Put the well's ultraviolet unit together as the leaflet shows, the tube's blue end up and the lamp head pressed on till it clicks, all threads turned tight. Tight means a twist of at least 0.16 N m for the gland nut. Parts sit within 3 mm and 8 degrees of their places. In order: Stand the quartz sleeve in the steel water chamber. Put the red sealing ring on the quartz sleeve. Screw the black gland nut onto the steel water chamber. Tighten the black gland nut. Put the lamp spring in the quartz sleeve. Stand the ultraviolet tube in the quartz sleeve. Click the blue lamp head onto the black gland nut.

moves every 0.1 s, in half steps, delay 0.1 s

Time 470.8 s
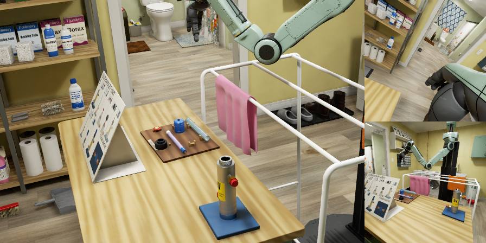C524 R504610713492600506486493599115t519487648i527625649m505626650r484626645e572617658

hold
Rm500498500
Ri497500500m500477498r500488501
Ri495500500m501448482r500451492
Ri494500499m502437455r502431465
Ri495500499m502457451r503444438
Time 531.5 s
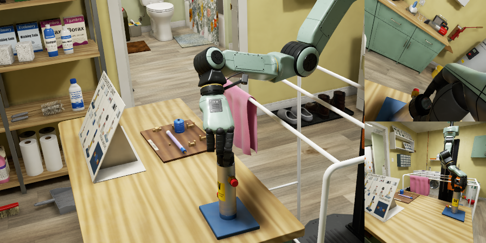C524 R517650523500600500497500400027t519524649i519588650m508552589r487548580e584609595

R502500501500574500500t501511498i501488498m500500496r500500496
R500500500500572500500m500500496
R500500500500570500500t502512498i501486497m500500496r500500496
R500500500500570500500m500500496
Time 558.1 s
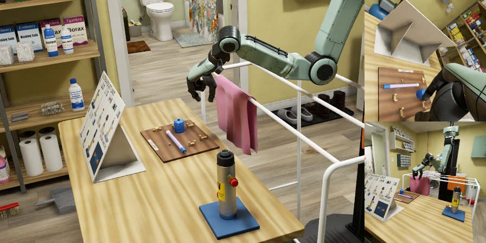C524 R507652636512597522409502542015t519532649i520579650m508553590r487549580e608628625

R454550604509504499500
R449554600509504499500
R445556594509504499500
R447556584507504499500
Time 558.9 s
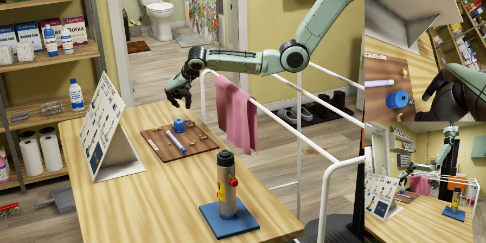C524 R485676677519593530412502548015t519532649i520579650m508553590r487549580e588618637

R474526537
R485514520502500501500
R494504504
hold
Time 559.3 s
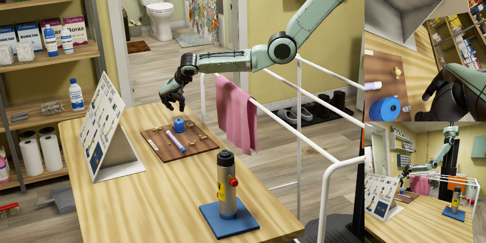C524 R480682686520593532413501550015t519532649i520579650m508553590r487549580e580612641

hold
hold
hold
hold
R498500499
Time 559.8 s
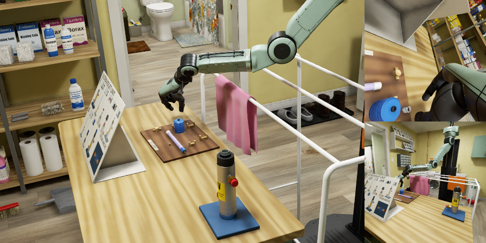C524 R479682686519593532413501549015t519532649i520579650m508553590r487549580e580612641

hold
hold
hold
R501514503
R504528506
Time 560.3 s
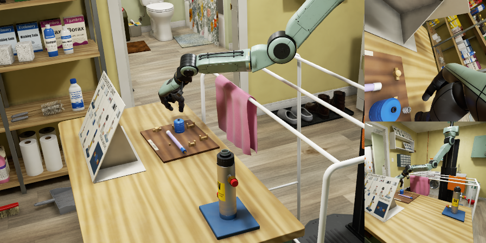C524 R479682686519593532413501549015t519532649i520579650m508553590r487549580e580612641

R506536507
R503542508501500503500
R503542508
R505536504
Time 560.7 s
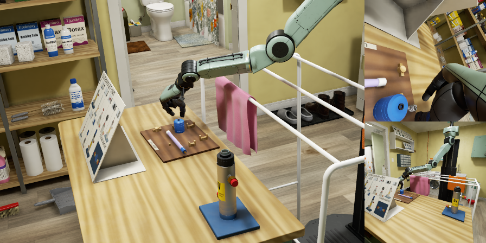C524 R480690688519593533413500549015t519532649i520579650m508553590r487549580e578610642

R503528503
R499520502
R500510500
hold
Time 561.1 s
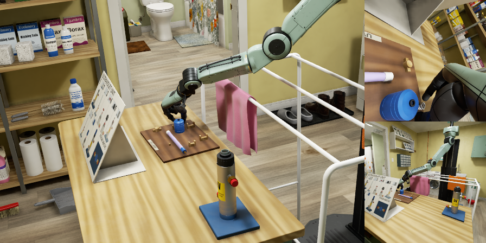C524 R480696689518593533413500549015t519532649i520579650m508553590r487549580e576608643

hold
hold
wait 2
R499500502
Rt500502500i500499500
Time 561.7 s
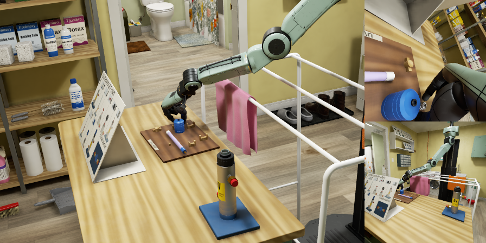C524 R480697688518593533413500549015t519532649i520579650m508553590r487549580e576608642

Rt500505500i500495500
R498500499t500505500
Rt500504500i500495500
Rt500504500i501495500
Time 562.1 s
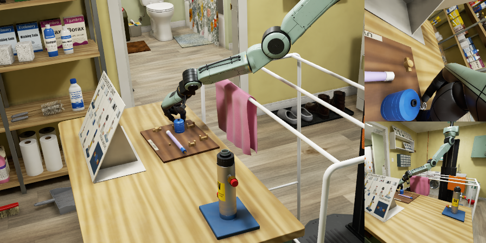C524 R480697689518593533413500549008t519537649i521575650m508553590r487549580e575608643

Rt500504500i501495500
Rt500504500i501495500
Rt500501499i500498499
Rt501505498i501495498m500500497r500500498
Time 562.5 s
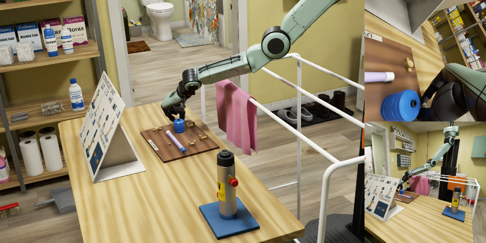C524 R480697689518593533413500549003t519540649i522571651m508553590r487549580e575608643

Rt501506498i501494498m500499496r500500496
R500494500m500500496
R501472498500498500500m500500496r500500496
R502450494m500500496r500500497
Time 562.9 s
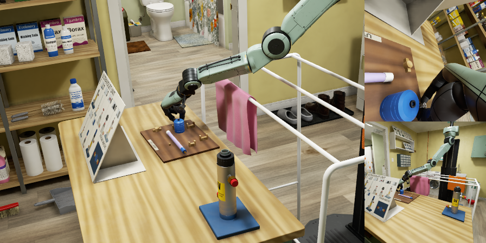C524 R480695689518593533413500549002t520540648i522570650m508552585r487549576e576608643

R508446477500494500500m500500496r500500497
R512450457500490500500m500500496r500501497
R514452447501488498500
R514448436501486498500m500501497r500501497
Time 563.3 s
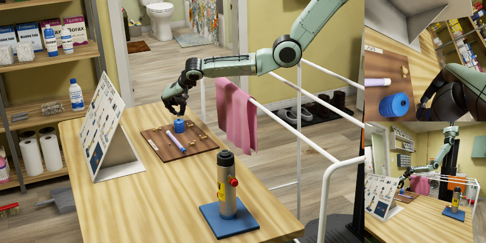C524 R482684682516593534410499544002t520540648i522570650m508553580r487549572e584615639

R518444421499482497500
R521440409499480497500
R523438404501478498500
R523440399501478498500
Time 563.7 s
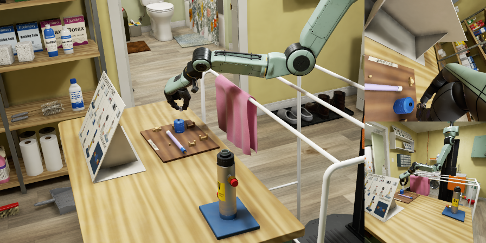C524 R486669662510593536404499528003t520540648i522570650m508554578r487550569e596623631

R522442396499476497500
R523444395499476497500
R525448394499476497500
R524450391499474497500
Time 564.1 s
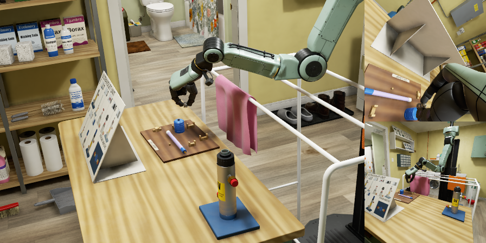C524 R491658642504592538401499513003t520540648i522570650m508554578r487550569e601625627

R524452391499474497500
R524454391498476499500
R525458389498474499500
R526462387499474497500
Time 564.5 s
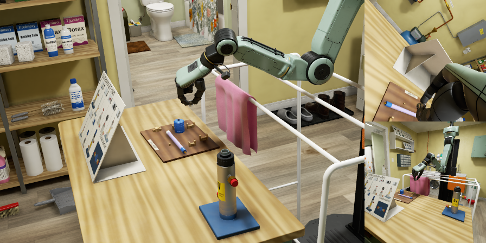C524 R496647617496593538400499493003t520540648i522570650m508554578r487550569e605626621

R526466387499474497500
R527466385499474497500
R525468385498474499500
R525472385498472499500
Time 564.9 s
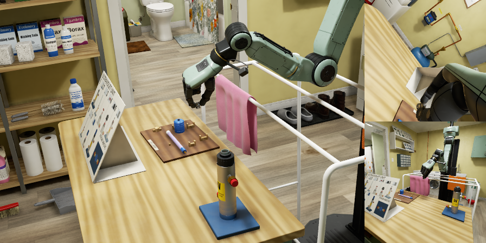C524 R502639592490593536404500473003t520540648i522570650m508554578r487550569e606626614

R528476384499472497500
R528480384499474497500
R525482385500474500500
R526486383500472500500
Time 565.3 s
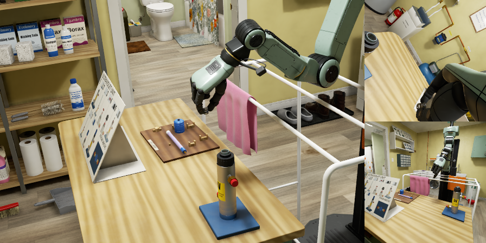C524 R508634567483593534411500454003t520540648i522570650m508554578r487550569e605624606

R528492384498472499500
R527498385498472499500
R526504387498472499500
R525508394498474499500
